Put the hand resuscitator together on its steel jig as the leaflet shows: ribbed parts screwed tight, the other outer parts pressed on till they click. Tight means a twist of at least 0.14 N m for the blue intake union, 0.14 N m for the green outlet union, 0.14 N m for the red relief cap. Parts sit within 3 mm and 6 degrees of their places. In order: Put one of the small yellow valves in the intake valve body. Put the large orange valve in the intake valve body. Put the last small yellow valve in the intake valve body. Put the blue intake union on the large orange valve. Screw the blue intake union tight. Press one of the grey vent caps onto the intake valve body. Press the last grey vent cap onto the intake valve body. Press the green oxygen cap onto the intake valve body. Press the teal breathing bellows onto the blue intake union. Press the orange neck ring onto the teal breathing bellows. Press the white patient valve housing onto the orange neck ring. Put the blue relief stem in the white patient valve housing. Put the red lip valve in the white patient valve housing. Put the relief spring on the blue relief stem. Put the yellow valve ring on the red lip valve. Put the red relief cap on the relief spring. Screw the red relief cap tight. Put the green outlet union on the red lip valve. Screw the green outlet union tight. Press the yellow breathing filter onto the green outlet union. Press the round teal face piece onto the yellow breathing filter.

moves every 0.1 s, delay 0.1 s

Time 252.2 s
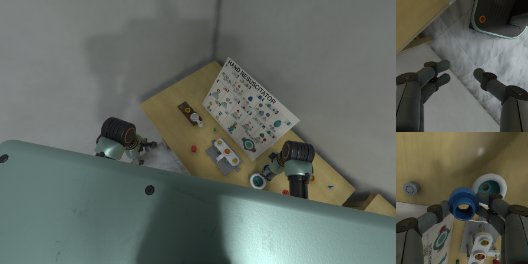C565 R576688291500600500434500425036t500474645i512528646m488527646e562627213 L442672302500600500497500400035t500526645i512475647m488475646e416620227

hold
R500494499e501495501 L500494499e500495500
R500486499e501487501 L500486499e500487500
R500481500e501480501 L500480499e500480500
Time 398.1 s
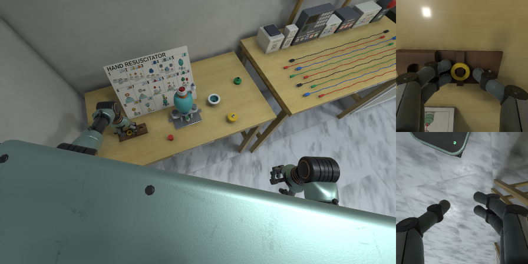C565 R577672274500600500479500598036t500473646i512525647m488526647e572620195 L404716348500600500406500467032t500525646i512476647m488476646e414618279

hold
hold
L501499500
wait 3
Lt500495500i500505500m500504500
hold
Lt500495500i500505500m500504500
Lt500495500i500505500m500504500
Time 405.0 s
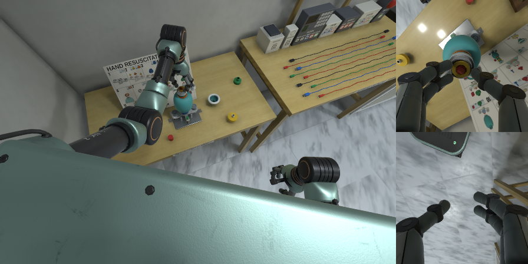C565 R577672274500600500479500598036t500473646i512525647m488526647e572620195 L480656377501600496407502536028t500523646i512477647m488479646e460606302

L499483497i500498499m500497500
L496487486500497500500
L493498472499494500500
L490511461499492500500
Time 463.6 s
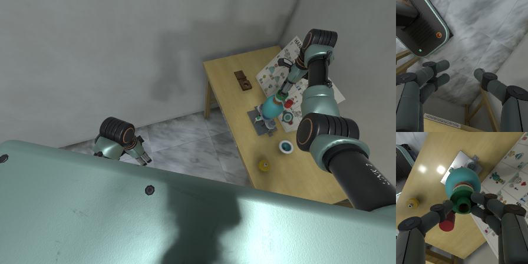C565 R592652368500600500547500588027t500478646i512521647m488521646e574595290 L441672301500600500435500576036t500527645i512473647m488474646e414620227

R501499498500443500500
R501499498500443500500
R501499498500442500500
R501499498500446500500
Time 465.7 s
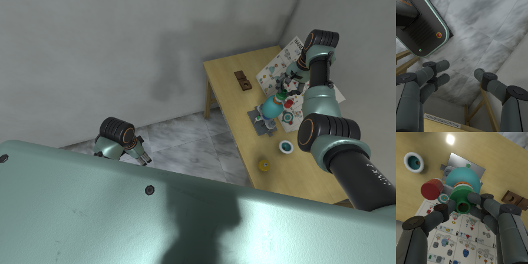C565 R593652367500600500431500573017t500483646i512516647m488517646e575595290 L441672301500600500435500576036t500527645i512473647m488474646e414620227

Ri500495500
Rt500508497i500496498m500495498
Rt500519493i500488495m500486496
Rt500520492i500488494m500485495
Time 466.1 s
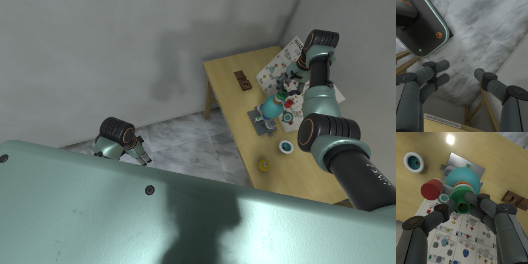C565 R593652367500600500431500573013t500485645i512512647m488517646e575595290 L441672301500600500435500576036t500527645i512473647m488474646e414620227

R499499499500507500500t500519491i500486493m500484494
R499499499500520500500t500520490i500485493m500482493
R499499499500535500500
R499499499500547500500t500521490m500481493
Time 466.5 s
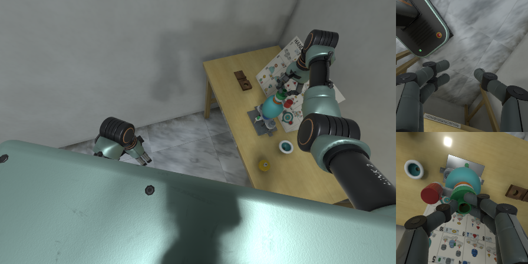C565 R593652367500600500446500584010t500487645i512511646m488517646e575595290 L441672301500600500435500576036t500527645i512473647m488474646e414620227

R498499500500555500500t500521489i500485493m500481492
R498499500500556500500t500522489
R499499500500557500500t500524487i500484492m500479491
R499499500500557500500t500526486i500482491m500477490
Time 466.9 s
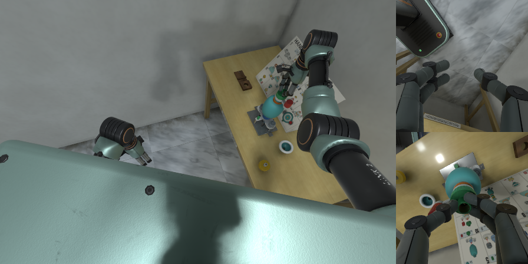C565 R593652368500600500522500598010t500487645i512511646m488516646e574595290 L441672301500600500435500576036t500527645i512473647m488474646e414620227

R500499500500557500500t500527484i500481490m500476489
R500499500500558500500t500527485i500481491
R500499500500556500500
R500499500500557500500
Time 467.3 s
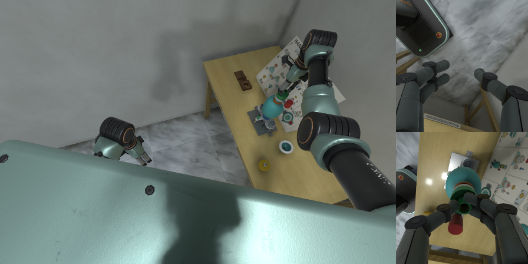C565 R593653368500600500587500550009t500487645i512511645m488517646e574594290 L441672301500600500435500576036t500527645i512473647m488474646e414620227

R501499500500549500500
R501499500500533500500
R500499499500518500500
hold
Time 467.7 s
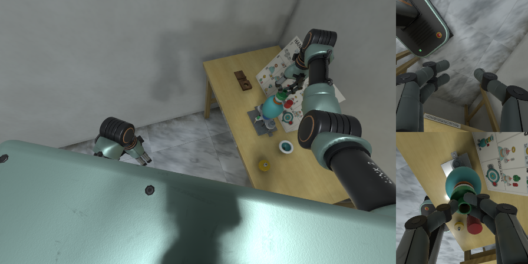C565 R593653369500600500600500492009t500487645i512511645m488516646e574593291 L441672301500600500435500576036t500527645i512473647m488474646e414620227

hold
hold
R500499499501507500500
R500499499501514500500
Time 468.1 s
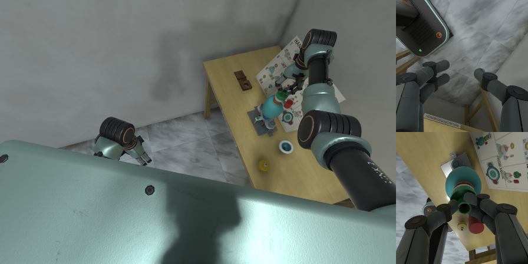C565 R593653369500600500599500488009t500487645i512511645m488517646e574593291 L441672301500600500435500576036t500527645i512473647m488474646e414620227

R501499499500516500500
R501499499500517500500
R501499499500517500500
R500499498500517500500
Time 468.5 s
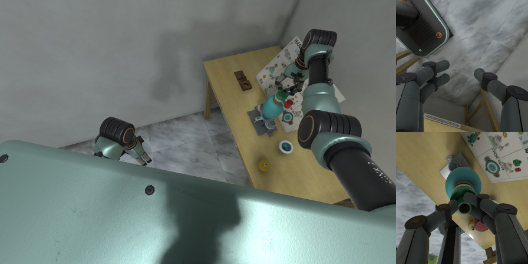C565 R593653369500600500594500465009t500487645i512510645m488517646e574593291 L441672301500600500435500576036t500527645i512473647m488474646e414620227

R500499498500516500500i500483492m500475488
R500499498500517500500
R501499499500517500500
R501499499500516500500i500485494m500474488
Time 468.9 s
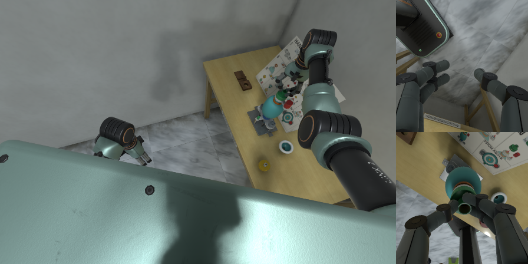C565 R593653369500600500582500443008t500488645i512508645m488517646e574593291 L441672301500600500435500576036t500527645i512473647m488474646e414620227

R500499498501512500500
R500499498501508500500i500488495m500473487
R500499499500499500500
hold
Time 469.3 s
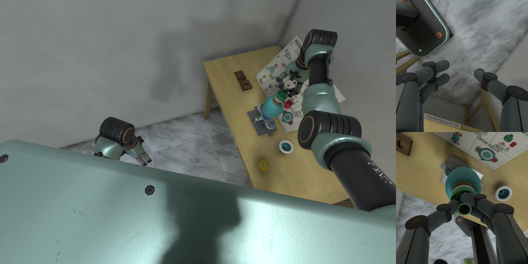C565 R593653369500600500573500432007t500488645i512506645m488518646e574594291 L441672301500600500435500576036t500527645i512473647m488474646e414620227

hold
hold
hold
R500499498500507500500
R500499498500512500500t500526485i500490495m500472487
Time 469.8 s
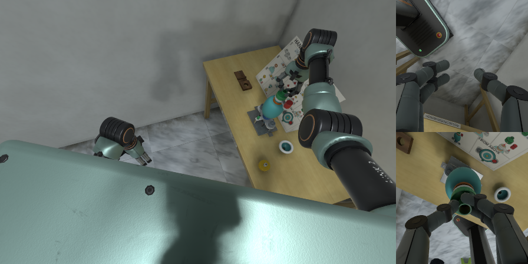C565 R593653369500600500575500434007t500488645i512506645m488518646e575593291 L441672301500600500435500576036t500527645i512473647m488474646e414620227

R500499498500509500500
hold
hold
R500499499501503500500
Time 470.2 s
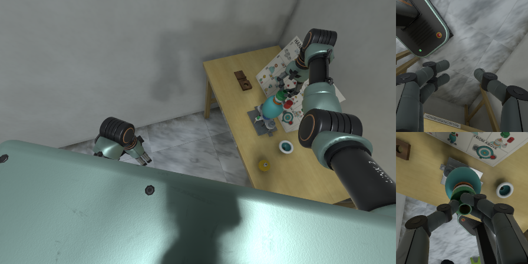C565 R593653369501600499568499427007t500488644i512506645m488518647e575593291 L441672301500600500435500576036t500527645i512473647m488474646e414620227

R500499499501505500500
R500499498500504500500
Ri500492496m500471486
R500499499
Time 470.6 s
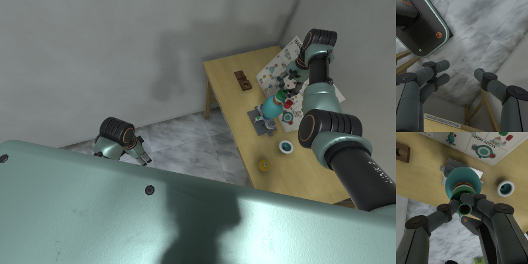C565 R593653369501600500565499424007t500488644i512506645m488518647e575593291 L441672301500600500435500576036t500527645i512473647m488474646e414620227

hold
hold
R500499498501507500500
R500499499501512500500
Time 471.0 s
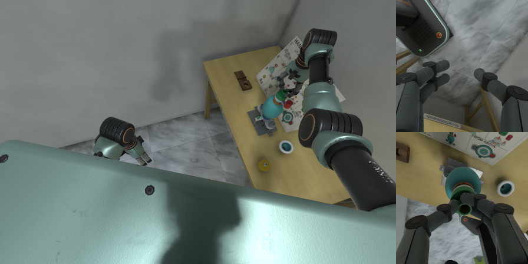C565 R593653369501600500564499423007t500488644i512506645m488518646e575593292 L441672301500600500435500576036t500527645i512473647m488474646e414620227

R500499499500510500500
hold
Ri500493497m500470485
hold
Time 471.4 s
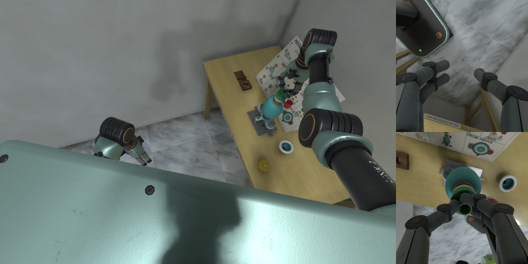C565 R593653369501600499555499417007t500488644i512506645m488518646e575592292 L441672301500600500435500576036t500527645i512473647m488474646e414620227

R500498498t500520489i500495498m500477490
Rt500507497i500498499m500492497
Rt500499500i500501500m500501500
R500498499t500498500i500502500m500501500
R500497498t500497500i500503500m500502500
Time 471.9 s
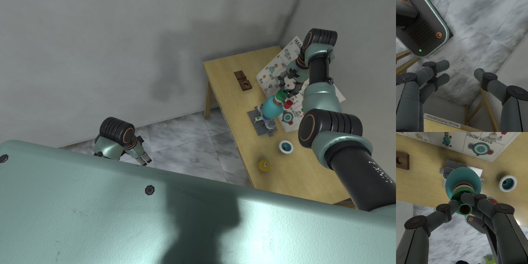C565 R593652369501600500555499417010t500487645i512507645m488521647e575593291 L441672301500600500435500576036t500527645i512473647m488474646e414620227

Rt500496500i500504500m500503500
R500496499t500487501i500520501m500511500
R500489499t500479501i500530501m500518500
R500480499t500479501i500534500m500517500
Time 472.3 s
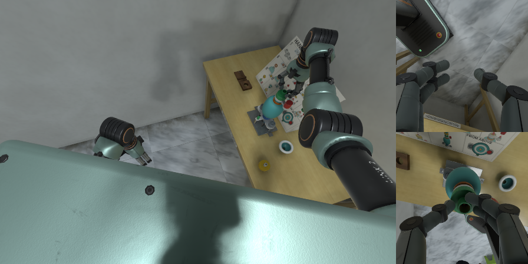C565 R594651369501600500555499417028t500478645i512518646m488527647e575593291 L441672301500600500435500576036t500527645i512473647m488474646e414620227

R500472496t500486500i500518500m500509499
R499471491500501500500i500505500
R497487480
R496507471500502500500
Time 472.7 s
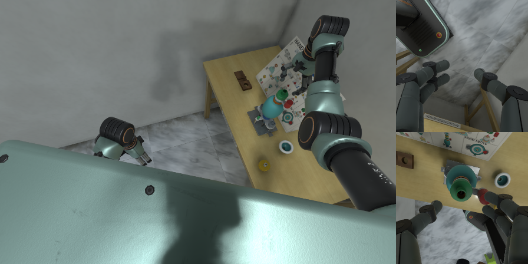C565 R593641367501600500554500416062t500461646i512540646m488539646e575594290 L441672301500600500435500576036t500527645i512473647m488474646e414620227

R495525465
R495534464500502500500
R494538462
R493536462500502500500
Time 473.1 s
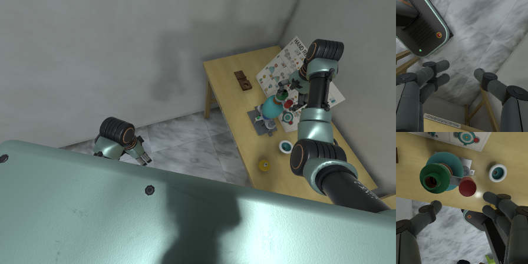C565 R591652353501600500552500415062t500460646i512539646m488539646e573608278 L441672301500600500435500576036t500527645i512473647m488474646e414620227

R492535460
R491532458500501501500
R491528456500501501500
R490527454500501500500
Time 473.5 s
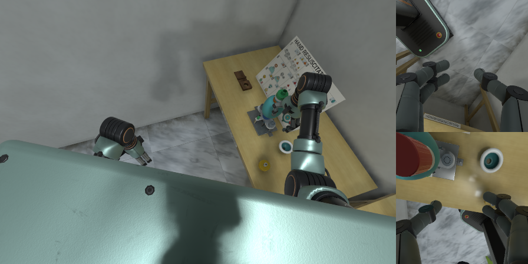C565 R588667336500600500551500414062t500460646i512539646m488539646e571619261 L441672302500600500435500576036t500527645i512473647m488474646e414620227

R490525453500501500500
R489523453500501500500
R489525453
R489527457500501501500
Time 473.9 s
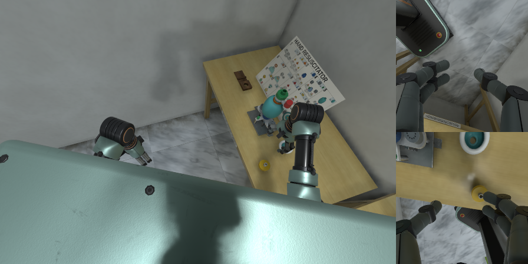C565 R583677316501600501549500413062t500460646i512539646m488539646e568626241 L441672302500600500435500576036t500527645i512473647m488474646e414620227

R490532464
R492537471
R495535482
R498527491
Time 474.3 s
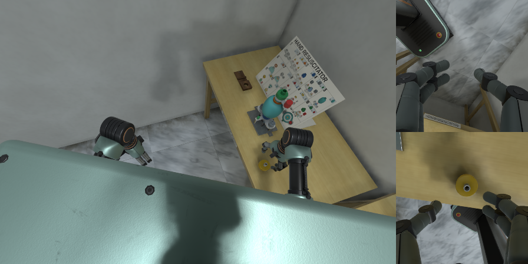C565 R579692303500600501549501413062t500460646i512539646m488539646e565628225 L441672302500600500435500576036t500527645i512473647m488474646e414620228

R499514497
R500505498
hold
hold
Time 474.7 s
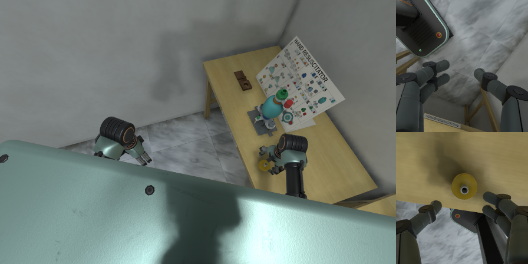C565 R579697301500600501549501413062t500460646i512539646m488539646e564628224 L441672302500600500435500576036t500527645i512473647m488474646e414620227

R503506500
R506514500
R506518501
R504518501500500500500
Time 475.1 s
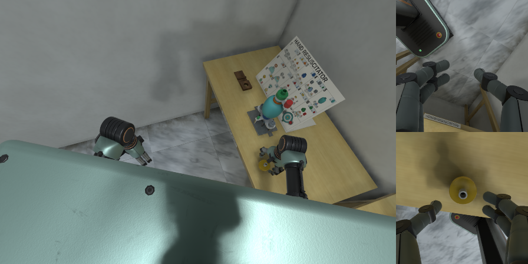C565 R581701301500600500549500413062t500460646i512539646m488539646e565628225 L441672302500600500435500576036t500527645i512473647m488474646e415620228

R502519500
R501519499
R500516499
R500511500
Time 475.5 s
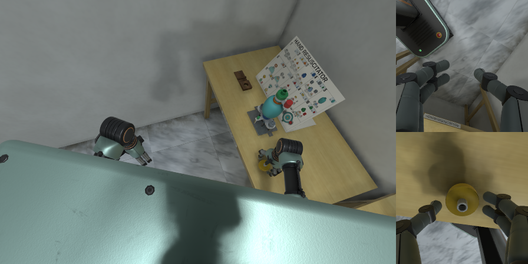C565 R582710302500600500549500413062t500460646i512539646m488539646e565628227 L441672302500600500435500576036t500527645i512473647m488474646e414620227

hold
R500501499
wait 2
Rt500504500i500496501m500496501
Rt500511500i500489501m500489501
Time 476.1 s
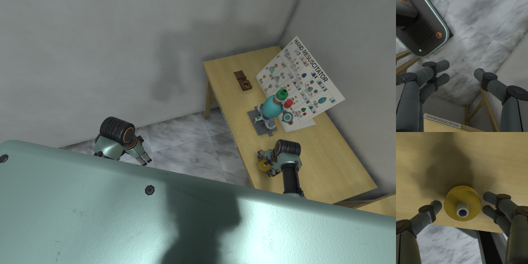C565 R582712302500600500549500413062t500460646i512539646m488539646e565628228 L441672302500600500435500576036t500527645i512473647m488474646e414620227

Rt500508499i500494500m500494500
Rt500502500i500498500m500498500
Rt500504499i500497499m500497499
Rt500515497i500488498m500488498
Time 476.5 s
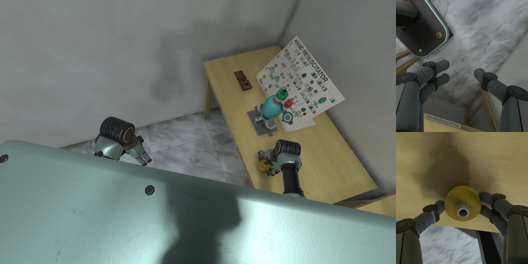C565 R582712302500600500549500413050t500467646i512533647m488533647e565628228 L441672302500600500435500576036t500527645i512473647m488474646e414620227

Rt500526492i500480495m500480495
Rt500530489i500476493m500476493
R500498499t500527490i500478494m500478494
R500491500t500525492i500479495m500479495
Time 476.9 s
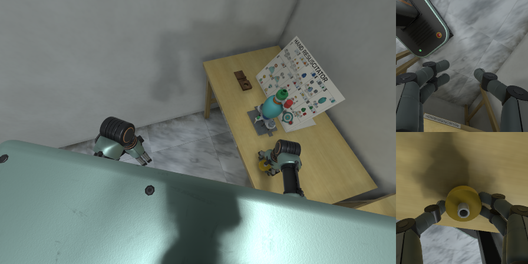C565 R582712302500600500549500413045t500470645i512532646m488531646e565628228 L441672302500600500435500576036t500527645i512473647m488474646e414620227

R499482502t500523493i500480495m500481495
R498472507t500522493i500481495
R495465512t500521494i500482496m500482496
R492462521t500520494m500483496
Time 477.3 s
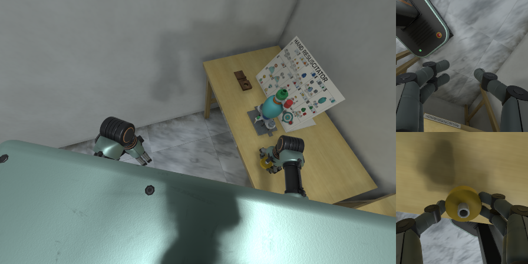C565 R581704304500600501549501413045t500470645i512532646m488531646e565628227 L441672302500600500435500576036t500527645i512473647m488474646e414620228

R490460528
R490460532i500483496
R490461532
R491460534
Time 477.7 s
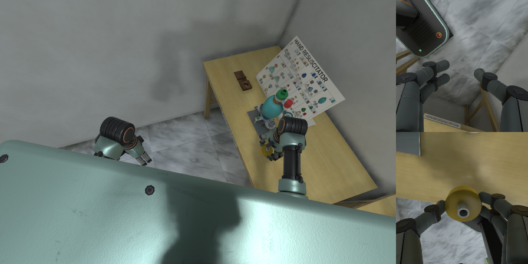C565 R577687316500600501549501413045t500469645i512532646m488531646e562628235 L441672302500600500435500576036t500527645i512473647m488474646e415620227

R494462534
R497463534
R500462535
R502463535499499499500
